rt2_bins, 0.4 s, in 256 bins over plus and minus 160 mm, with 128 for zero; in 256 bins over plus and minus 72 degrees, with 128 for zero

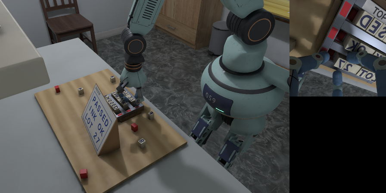R 356 -167 854, 0 -6 -100, -3 -100 6, 34, tips 0 -24 146, 20 14 145, -23 13 146. Base. Camera 723 435 1429, -45 -64 -62, -82 58 0

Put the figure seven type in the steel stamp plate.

0 129 128 136 128 128 127 181 128 128 128 130 129 129 128 128 128 128 128 128
